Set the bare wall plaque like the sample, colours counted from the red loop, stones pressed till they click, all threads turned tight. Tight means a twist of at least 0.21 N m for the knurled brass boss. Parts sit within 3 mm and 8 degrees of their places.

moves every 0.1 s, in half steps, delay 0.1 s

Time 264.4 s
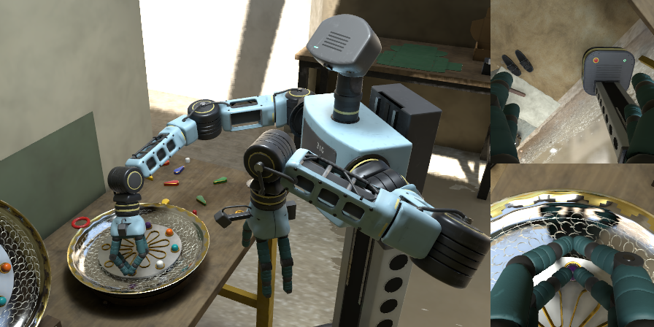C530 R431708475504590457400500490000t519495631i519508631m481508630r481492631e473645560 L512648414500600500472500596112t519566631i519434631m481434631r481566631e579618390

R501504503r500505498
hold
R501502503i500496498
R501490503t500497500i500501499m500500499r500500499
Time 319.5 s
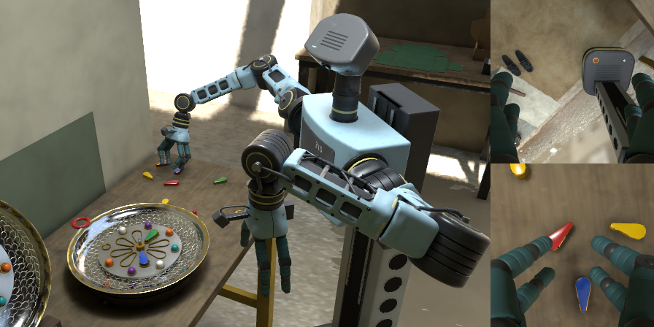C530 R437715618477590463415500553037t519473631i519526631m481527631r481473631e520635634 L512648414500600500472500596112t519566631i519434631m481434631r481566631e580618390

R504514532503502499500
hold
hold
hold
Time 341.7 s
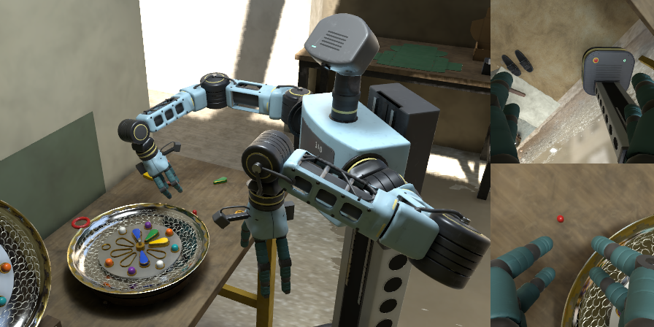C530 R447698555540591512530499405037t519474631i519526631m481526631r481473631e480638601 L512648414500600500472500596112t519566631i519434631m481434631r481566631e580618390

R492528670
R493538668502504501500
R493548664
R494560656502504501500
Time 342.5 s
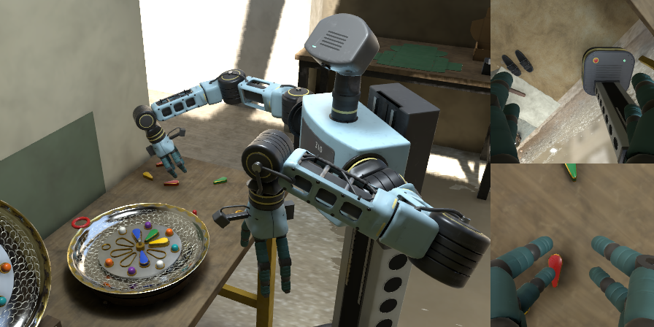C530 R444712604541590511526499404037t519474631i519526631m481526631r481473631e493642617 L512648414500600500472500596112t519566631i519434631m481434631r481566631e580618390

hold
R501508509
hold
hold
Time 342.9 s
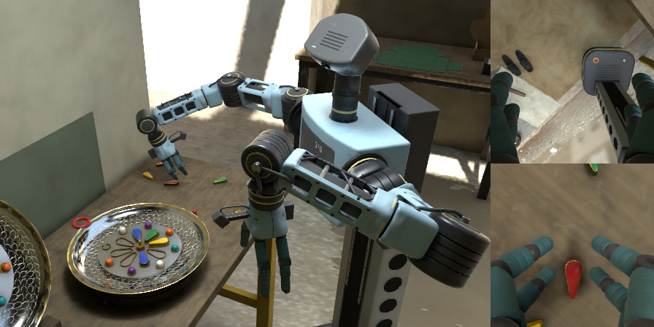C530 R444717609541590511526500404037t519474631i519526631m481526631r481473631e493644617 L512648414500600500472500596112t519566631i519434631m481434631r481566631e580618390

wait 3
R503498497
hold
R502498496
hold
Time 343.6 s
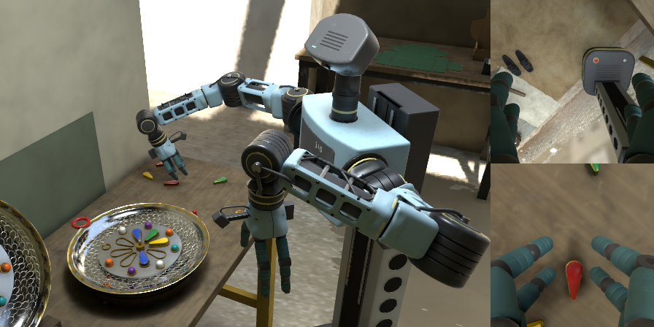C530 R444718609541590511526500404037t519474631i519526631m481526631r481473631e493644617 L512648414500600500472500596112t519566631i519434631m481434631r481566631e580618390

hold
R503500499
hold
hold
R503518499500504500500t500502500i500497500m500497500r500503500
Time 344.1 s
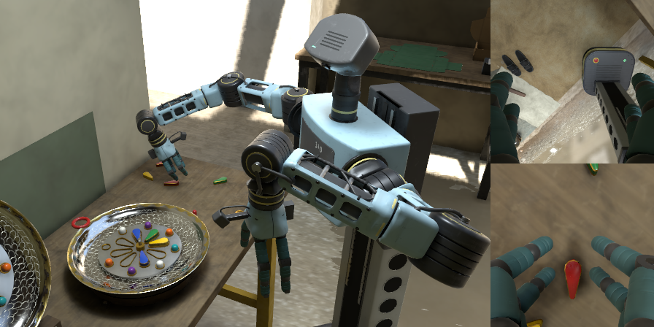C530 R444718609541591511526500404037t519474631i519526631m481526631r481473631e493644617 L512648414500600500472500596112t519566631i519434631m481434631r481566631e580618390

R502536496500508500500t500505499i500492498m500492498r500509498
R502542496t500502500i500498500m500498500r500503500e488512486
R501538498499506502500t500505499i500492498m500493498r500508498e490504487
R502524501t500500501i500502501m500502501r500498501e494504493
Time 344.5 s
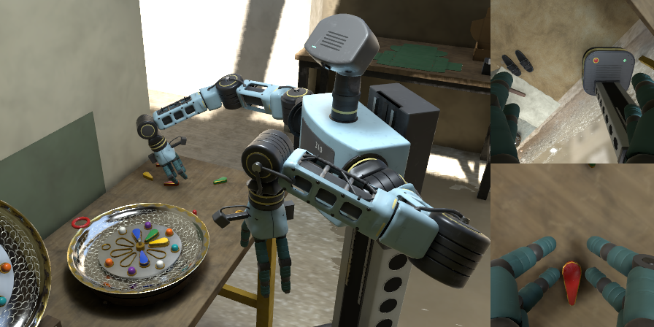C530 R444723608542590510523500403029t519477631i519522630m481522630r481478630e492646616 L512648414500600500472500596112t519566631i519434631m481434631r481566631e580618390

hold
hold
Rt500499500
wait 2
R503500499t500505500i500495500m500495500r500505500
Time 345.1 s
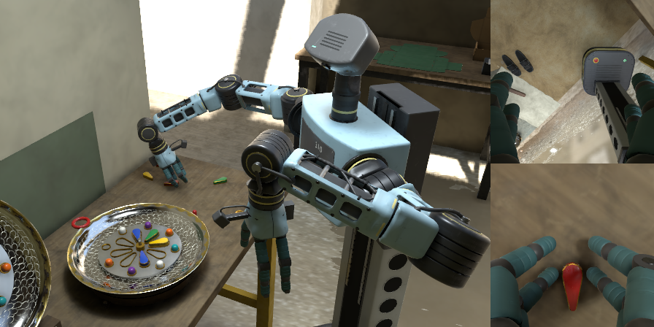C530 R444725608541591509522500403031t519477631i519523631m481523631r481477631e491646615 L512648414500600500472500596112t519566631i519434631m481434631r481566631e580618390

R503502499502498501500
Rt500505500r500505500
Rt500505500i500495500m500495500r500505500
R500500500t500504500i500495500m500495500r500505500
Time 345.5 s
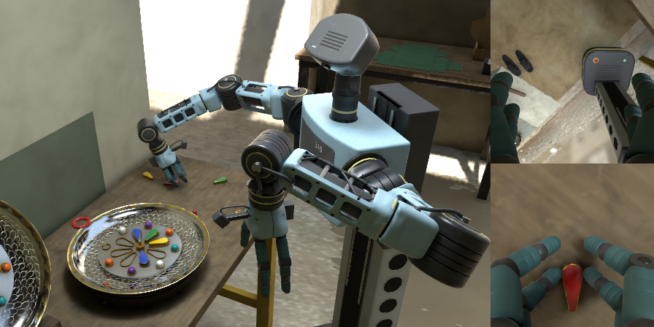C530 R444725608541591510523501403021t519482631i519519631m481519631r481481631e491646615 L512648414500600500472500596112t519566631i519434631m481434631r481566631e580618390

Rt500501500i500499500m500499500r500502500
Rt500503498i500496498m500494498r500507497
Rt500506497i500491496m500489495r500512495
Rt500508497i500488495m500485494r500515494
hold
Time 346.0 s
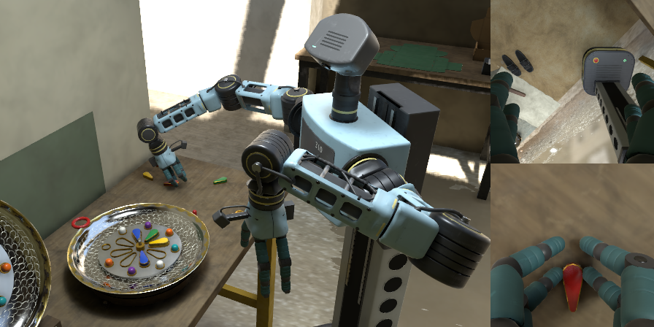C530 R443725608541591510523501403011t519487630i519514630m481518631r481483631e491646615 L512648414500600500472500596112t519566631i519434631m481434631r481566631e580618390

R503496499t500503499
R503484499i500498499
R504468495
R504444474500504500500
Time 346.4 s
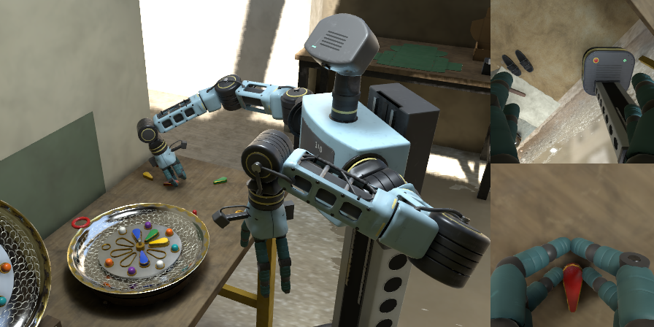C530 R443725608541591510523501403000t519492628i519506627m481517631r481483631e491646615 L512648414500600500472500596112t519566631i519434631m481434631r481566631e580618390

R506422444500510500500
R507412405500516500500
R508410376500520500500
R509420357498524499500e475478477
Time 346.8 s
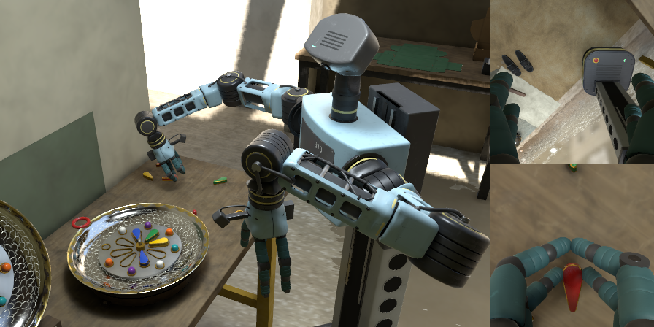C530 R444715601541591509519501402000t519492628i519506627m481517631r481483631e492643617 L512648414500600500472500596112t519566631i519434631m481434631r481566631e580618390

R511428347498526499500e468478467
R512438340499528497500
R514446335499530497500
R513454332499530497500
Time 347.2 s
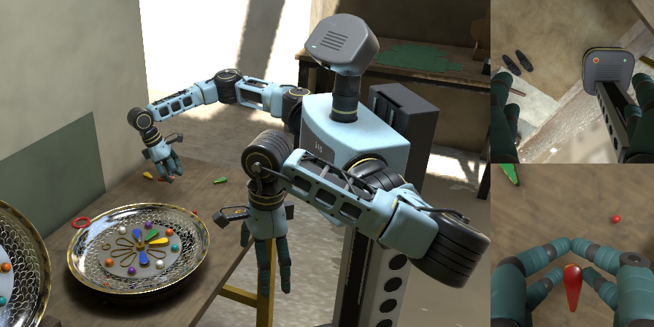C530 R445703578541591503506501400000t519492628i519506627m481517631r481483631e488640613 L512648414500600500472500596112t519566631i519434631m481434631r481566631e580618390

R513460328498530499500
R511466327498532499500e451492424
R512472325498532499500e456492413
R512480325498532499500e458492407
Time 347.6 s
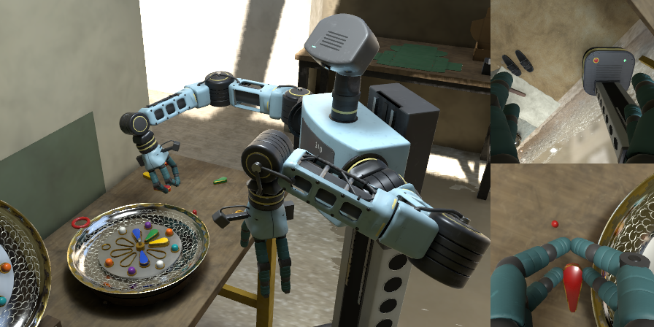C530 R446697551542591497490501400000t519492628i519506627m481517631r481483631e481639603 L512648414500600500472500596112t519566631i519434631m481434631r481566631e580618390

R512488325497530501500
R512498325497530501500
R511508327497528501500
R512526334498526499500e480516381
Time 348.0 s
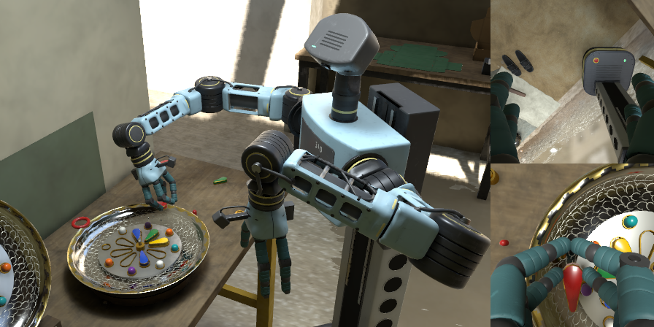C530 R448694524541591490474501403000t519492628i519506627m481517631r481483631e475638588 L512648414500600500472500596112t519566631i519434631m481434631r481566631e580618390

R511542347497524501500e486522382
R511552379497518501500
R507554416
R505542452499508502500
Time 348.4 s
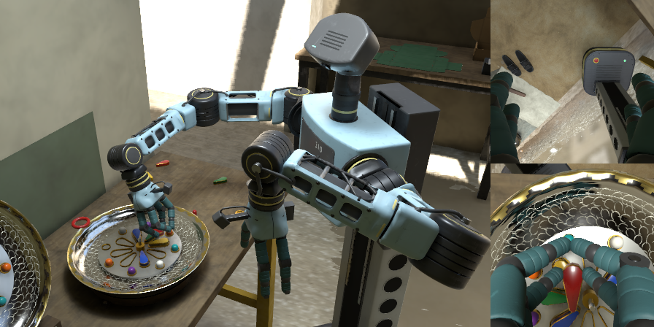C530 R449699500540591485462501407000t519492628i519506627m481517631r481483631e472641570 L512648414500600500472500596112t519566631i519434631m481434631r481566631e580618390

R502528479
hold
hold
R502502501
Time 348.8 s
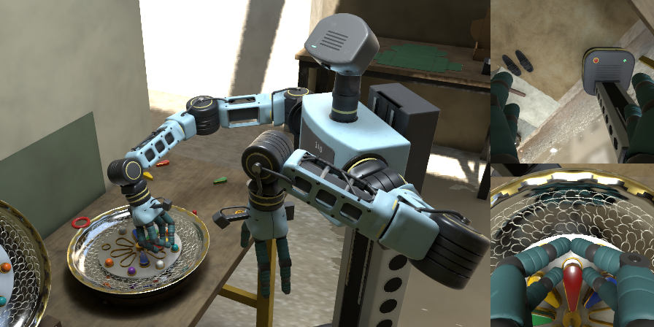C530 R449705494539591484460501409000t519492628i519506626m481517631r481483631e472644565 L512648414500600500472500596112t519566631i519434631m481434631r481566631e580618390

hold
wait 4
R502498505
hold
hold
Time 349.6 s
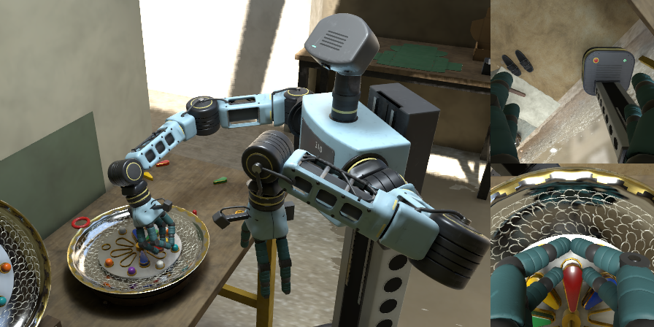C530 R450705494539591484459501409000t519492628i519506626m481517631r481483631e472644565 L512648414500600500472500596112t519566631i519434631m481434631r481566631e580618390

hold
hold
R500510504498500499500
R502520505497500501500
R502526505
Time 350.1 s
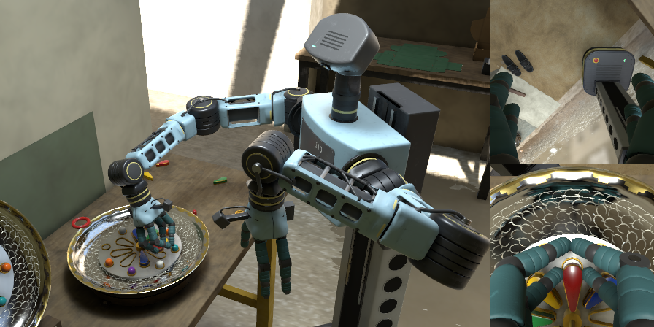C530 R450706494539591483459501409000t519492628i519506626m481517631r481483631e472644565 L512648414500600500472500596112t519566631i519434631m481434631r481566631e580618390

R502522505
R503516503
R501510503
R502506501
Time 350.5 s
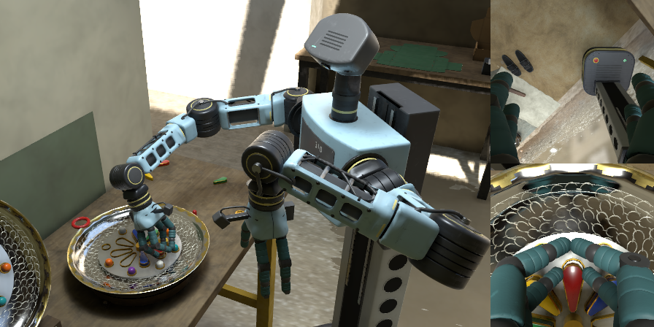C530 R450709494538591483459500409000t519492628i519506626m481517631r481483631e472646566 L512648414500600500472500596112t519566631i519434631m481434631r481566631e580618390

hold
R501502503
hold
hold
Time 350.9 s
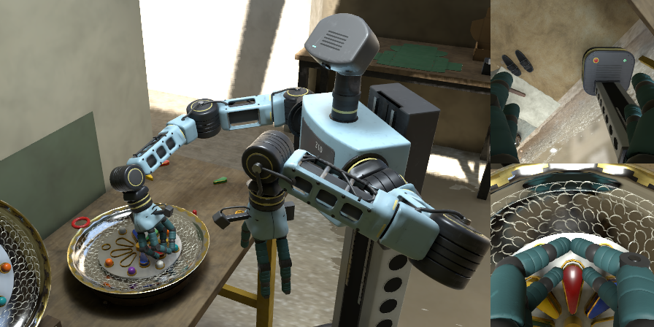C530 R450710494538591483459500409000t519492628i519506626m481517631r481483631e472646565 L512648414500600500472500596112t519566631i519434631m481434631r481566631e580618390

Rt500499500i500501500m500488496r500512495
Rt500493502i500508503m500496498r500504498
Rt500486503i500517504m500505500r500495500
Rt500484502i500518504m500508500r500491500
R501498503t500489501m500508500r500491500
Rr500494500
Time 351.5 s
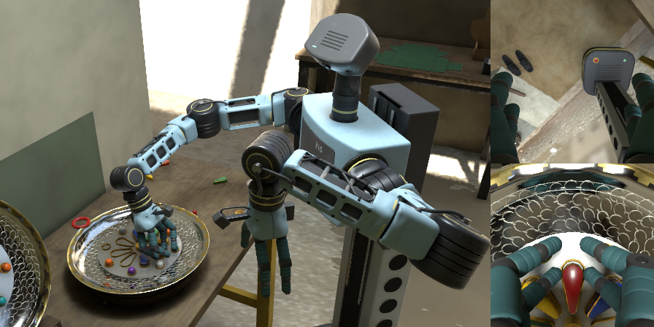C530 R449710494538591483459500409022t519480631i519518630m481521631r481480631e473646565 L512648414500600500472500596112t519566631i519434631m481434631r481566631e580618390

Rm500502500r500498500
hold
hold
Ri500501500
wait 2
R501484503t500499500i500501500m500501500r500499500
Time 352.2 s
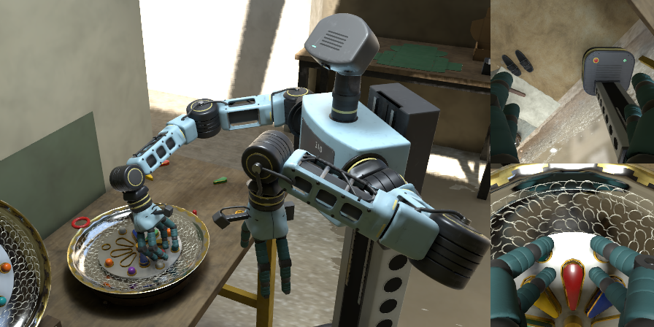C530 R449710494538591483459500409034t519475631i519525631m481526631r481474631e472646565 L512648414500600500472500596112t519566631i519434631m481434631r481566631e580618390

R501466509i500501500
R491446537500502504500
R481434572503504508500e497454564
R469440613507508514500
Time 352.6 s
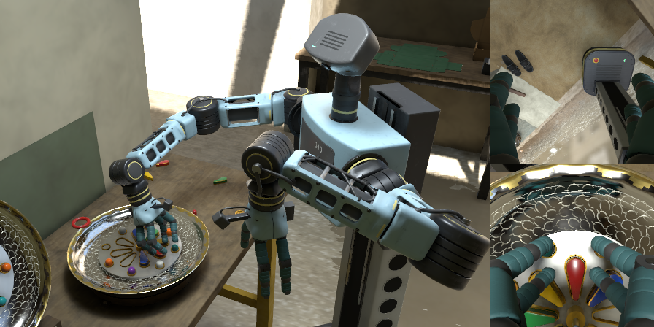C530 R449705497537591483459499409036t519474631i519526631m481526631r481474631e472645567 L512648414500600500472500596112t519566631i519434631m481434631r481566631e580618390

R459454641509510519500
R453472660512512522500
R452486668514512523500
R451498670516512524500e539482609
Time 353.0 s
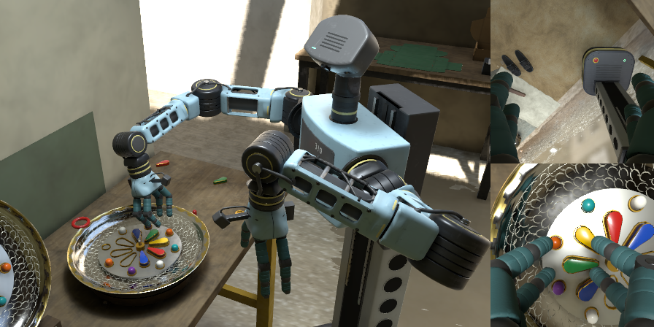C530 R442698518526595485454499411036t519474631i519526631m481527631r481473631e474638584 L512648414500600500472500596112t519566631i519434631m481434631r481566631e580618390

R451506670515514526500e541484599
R451512670517514527500
R453518671519516527500
R453522671519514527500
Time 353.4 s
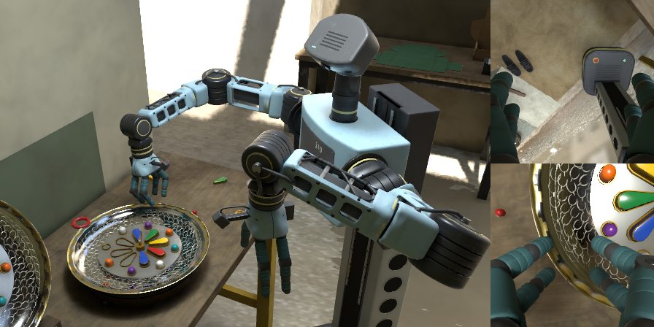C530 R433699544512599491447499415036t519474631i519526631m481527631r481473631e480635601 L512648414500600500472500596112t519566631i519434631m481434631r481566631e580618390

R454526669521516528500
R453530667522516526500
R455532667522516526500e541506547
R454534665522514524500
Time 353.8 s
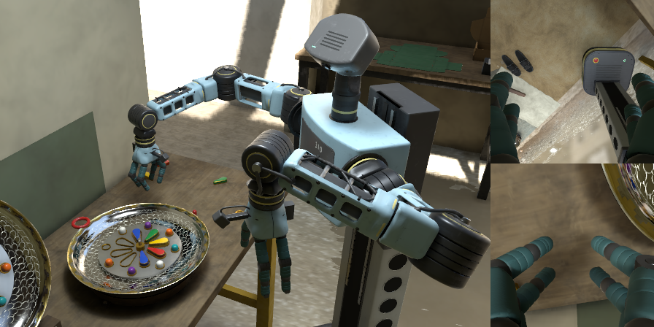C530 R425703570497600501440499420036t519474631i519526631m481527631r481473631e488637613 L512648414500600500472500596112t519566631i519434631m481434631r481566631e580618390

R454536665522514524500
R454540665521514524500
R455542666521514524500
R455544661519512521500
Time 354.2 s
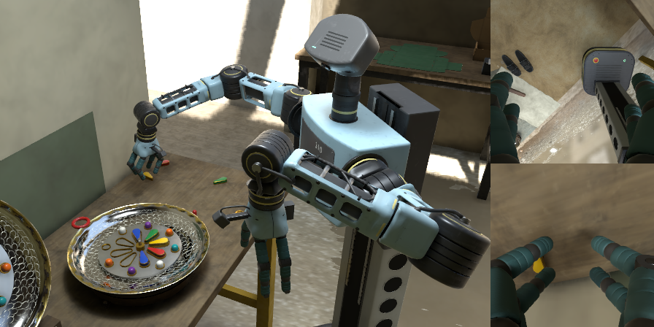C530 R417709596486598512434500424036t519474631i519526631m481527631r481473631e494638619 L512648414500600500472500596112t519566631i519434631m481434631r481566631e580618390

R458544654520510519500
R464540630515508515500e495512496
R473534601512506512500
R484522565
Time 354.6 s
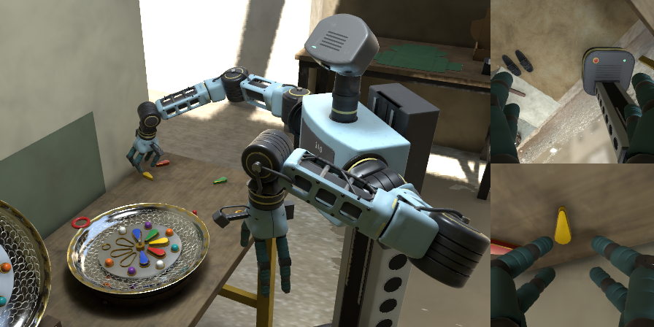C530 R411716618478595521430500428036t519474631i519526631m481527631r481473631e495641620 L512648414500600500472500596112t519566631i519434631m481434631r481566631e580618390

hold
hold
R500500504
hold
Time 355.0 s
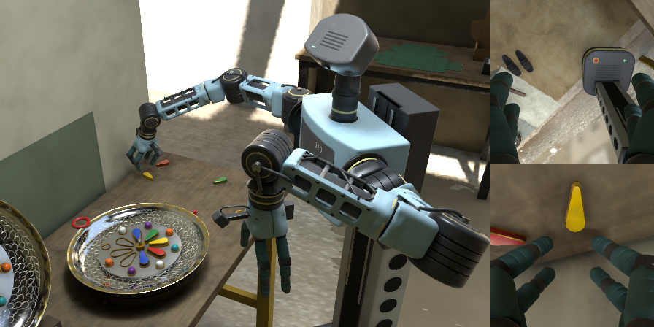C530 R409718624476594524430500429036t519474631i519526631m481527631r481473631e495642619 L512648414500600500472500596112t519566631i519434631m481434631r481566631e580618390

hold
R499518497t500503500i500497500m500497500r500503500
R499534493500502500500i500495499m500496499r500505499
R499542493i500498500m500497500r500503500
R500536494t500503499i500495499m500496499r500504499
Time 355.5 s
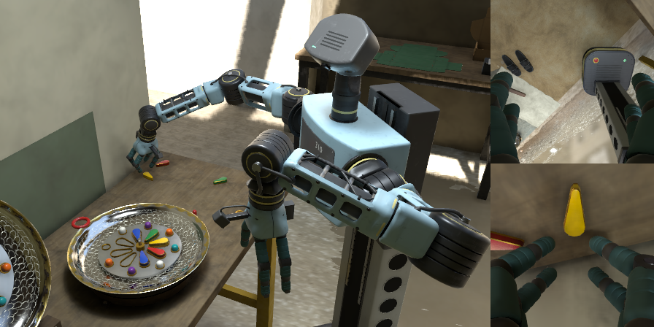C530 R408721624476594524429500429031t519476631i519523631m481524630r481476631e494642618 L512648414500600500472500596112t519566631i519434631m481434631r481566631e580618390

R501524498t500500501i500501501m500501501r500499501
R503512499m500500501r500499501
Rt500499501i500502501m500501501
hold
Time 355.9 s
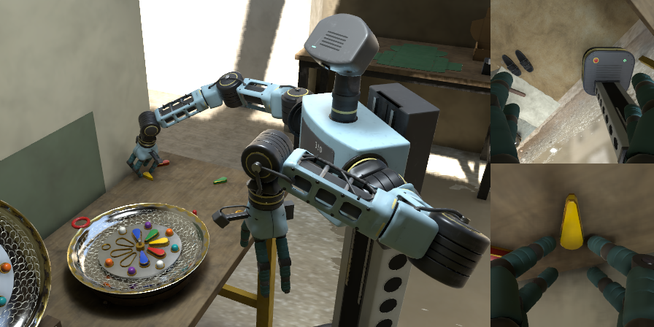C530 R408725624476594524429500430030t519477631i519523631m481524631r481476631e492644617 L512648414500600500472500596112t519566631i519434631m481434631r481566631e580618390

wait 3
R503498499
R502498496
hold
hold
R503498499
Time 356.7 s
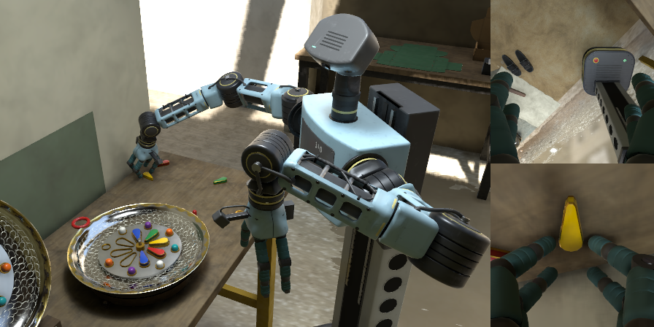C530 R408725623476594524429500430031t519477631i519524631m481524631r481476631e492644617 L512648414500600500472500596112t519566631i519434631m481434631r481566631e580618390

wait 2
R504500502t500506500i500494500m500495500r500506500
R503500503
Rt500506500m500495500r500506500
R501500503t500505500i500494500m500495500r500506500
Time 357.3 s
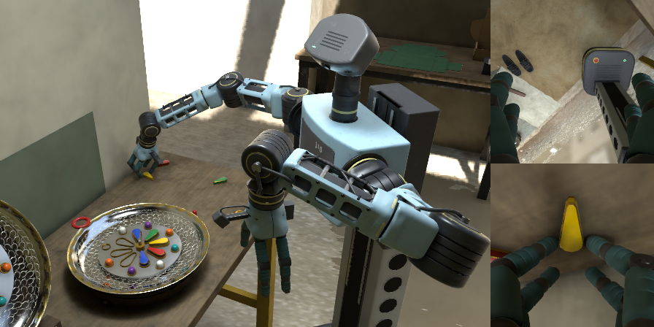C530 R408726623476594524429500430023t519481631i519520631m481521631r481479631e492644617 L512648414500600500472500596112t519566631i519434631m481434631r481566631e580618390

Rt500501500i500499500m500495500
Rt500503499i500495498m500497499r500504499
Rt500507497i500489496m500493497r500508497
Rt500511496i500484494m500489495r500512495
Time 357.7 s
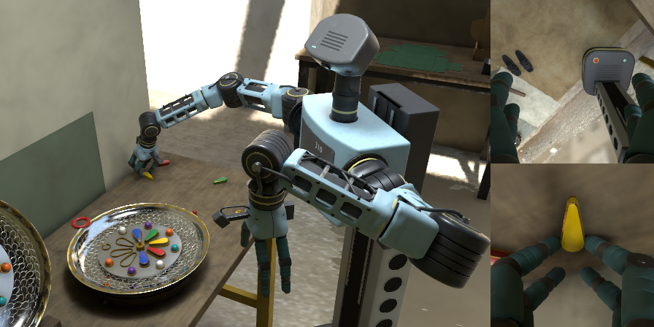C530 R408726624476594524429500430020t519483632i519519632m481516631r481485631e492644617 L512648414500600500472500596112t519566631i519434631m481434631r481566631e580618390

Ri500484494m500489496r500511495
Rt500511496i500483494m500491497r500508496
R503496499m500495498
R503484499
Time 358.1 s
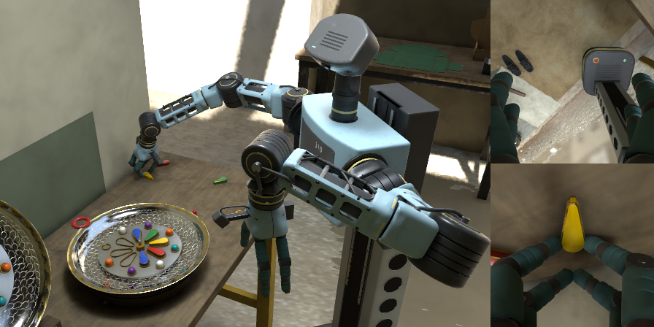C530 R408726624476594524429500430018t519484631i519518631m481507627r481494627e492644617 L512648414500600500472500596112t519566631i519434631m481434631r481566631e580618390

R502468494500498500500
R503444471500492500500
R505424441500484500500
R505414405500476500500
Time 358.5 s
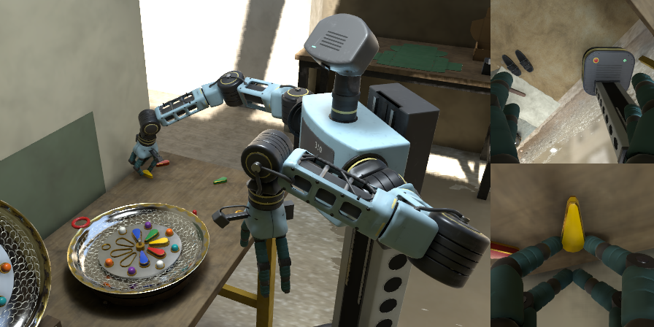C530 R408722623476594524430500429018t519484631i519518631m481507627r481494627e493643618 L512648414500600500472500596112t519566631i519434631m481434631r481566631e580618390

R504414374500470500500e499470502
R504422354500464500500e489474489
R504430344500460500500e481472479
R506440338500456500500
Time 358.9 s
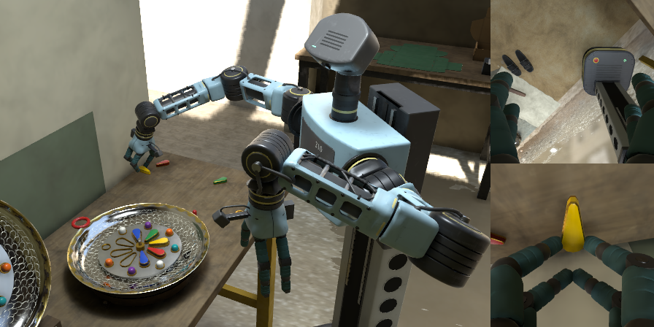C530 R409709606472594520441500419018t519484631i519518631m481507627r481494627e494639619 L512648414500600500472500596112t519566631i519434631m481434631r481566631e580618390

R508448334500454500500
R507454332500454500500
R508460330500452500500
R508466328498452499500
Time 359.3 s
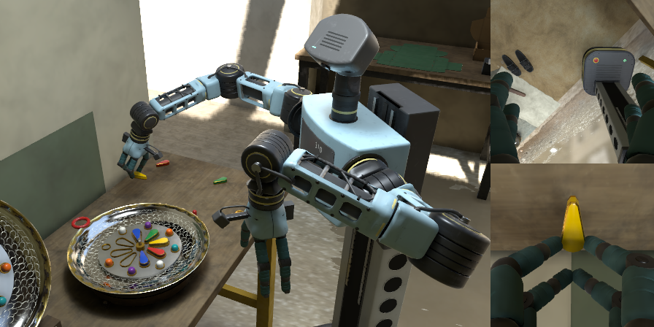C530 R409701580468594514462500408018t519484631i519518631m481507627r481494627e490636614 L512648414500600500472500596112t519566631i519434631m481434631r481566631e580618390

R508472328498452499500e453482431
R509476326498452499500
R508480328500452500500
R511486327500452500500
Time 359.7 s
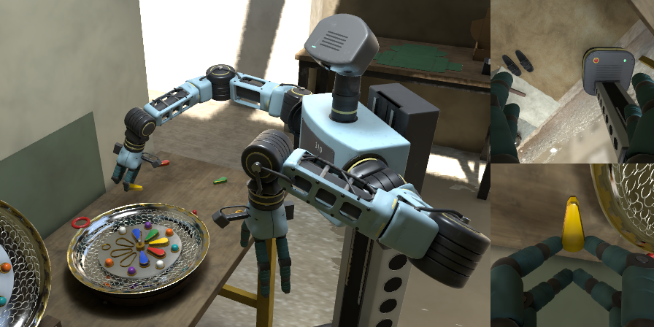C530 R410696553466594505487500401018t519484631i519518631m481507627r481494627e482633604 L512648414500600500472500596112t519566631i519434631m481434631r481566631e580618390

R511494327498454499500
R511502327497456501500e462502387
R512514330497458501500
R511528338497460501500
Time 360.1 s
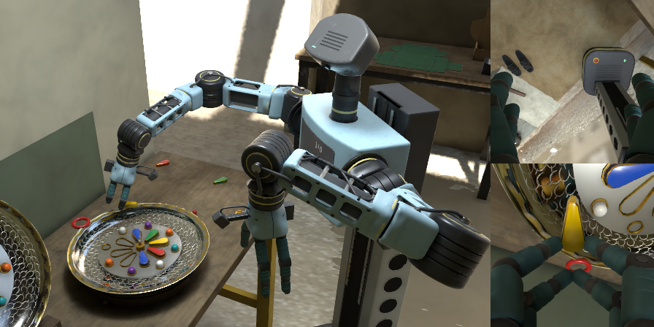C530 R411695525466594496512501401018t519484631i519518631m481507627r481494627e475633588 L512648414500600500472500596112t519566631i519434631m481434631r481566631e580618390

R509542352499464502500
R509550385499474502500
R508548419497482501500
R505538457
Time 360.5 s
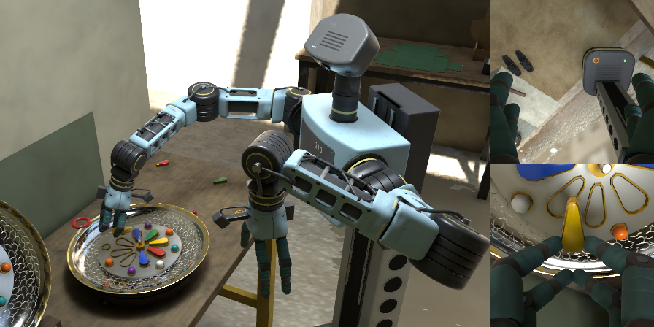C530 R412700501468594490531501405018t519484631i519518631m481507627r481494627e472637570 L512648414500600500472500596112t519566631i519434631m481434631r481566631e580618390

R503526482
hold
hold
hold
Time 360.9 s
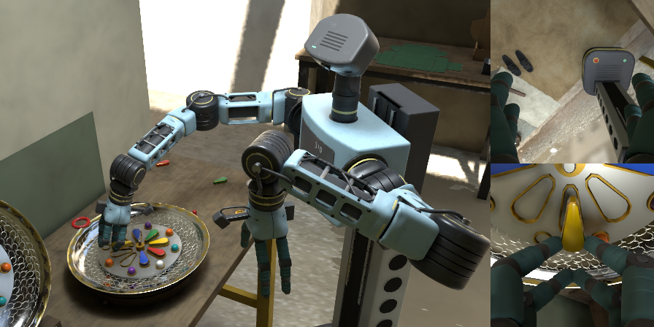C530 R413705495468594488535500406018t519484631i519518631m481507627r481494627e472640565 L512648414500600500472500596112t519566631i519434631m481434631r481566631e580618390

hold
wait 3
R500498506
hold
hold
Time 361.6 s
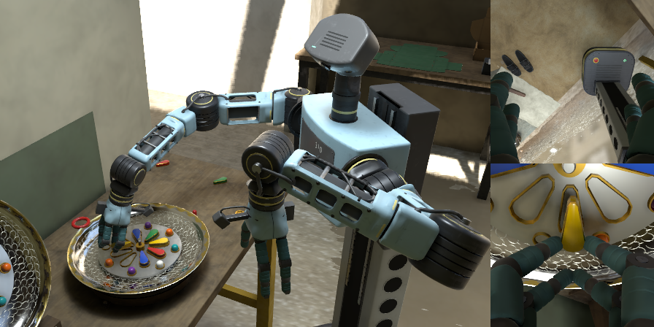C530 R412706495468594487535500406018t519484631i519518631m481507627r481494627e472640565 L512648414500600500472500596112t519566631i519434631m481434631r481566631e580618390

hold
hold
R503510503502500501500
R501522503
R501526503
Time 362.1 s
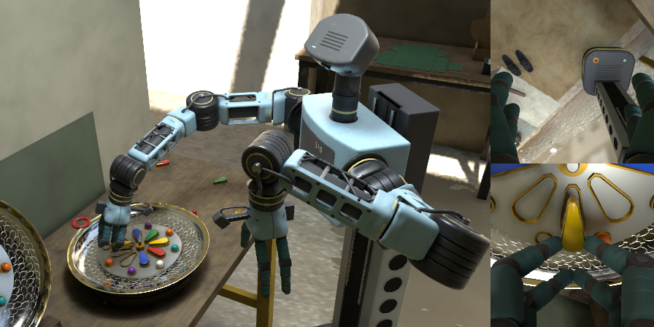C530 R412706495468594488535500406018t519484631i519518631m481507627r481494627e472640565 L512648414500600500472500596112t519566631i519434631m481434631r481566631e580618390

R501522503
R503516503
R503512503
hold
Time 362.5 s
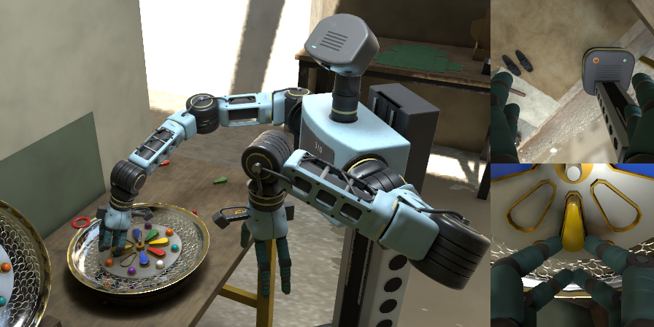C530 R412710495468594488535501406018t519484631i519518631m481507627r481494627e472642564 L512648414500600500472500596112t519566631i519434631m481434631r481566631e580618390

hold
hold
Rt500507498i500487495m500497499r500503499
Rt500502500i500495499m500499500r500501500
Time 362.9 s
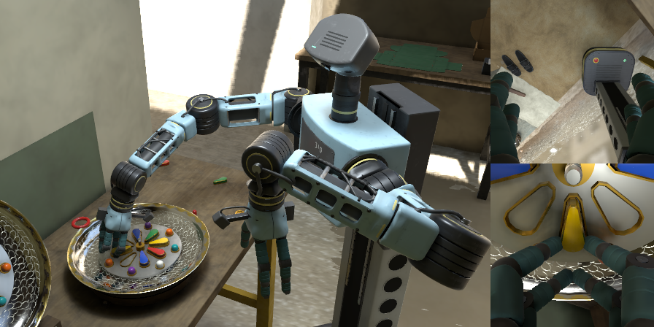C530 R412710495468594488535500406018t518484631i519518631m481507627r481494627e472643564 L512648414500600500472500596112t519566631i519434631m481434631r481566631e580618390

Rt500499500i500501500m500501500r500499500
Rt500497500i500503500m500503500r500497500
R501500503t500495500i500505500m500505500r500495500
Rt500491499i500509499m500513502r500486502
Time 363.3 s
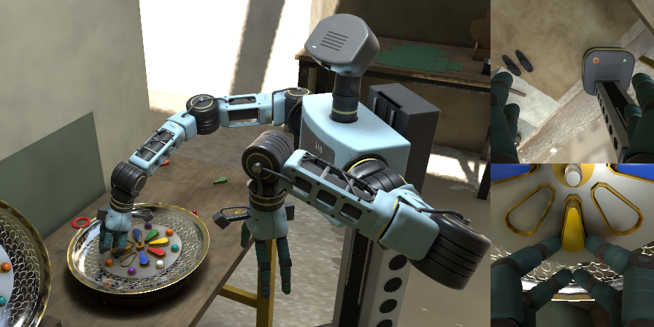C530 R412711495468594488535500406022t518482631i519520631m481509628r481492628e472643564 L512648414500600500472500596112t519566631i519434631m481434631r481566631e580618390

Rt500493500i500510500m500514503r500486503
Rt500496500i500509500m500512503r500487503
Ri500503500m500508502
Rr500495501
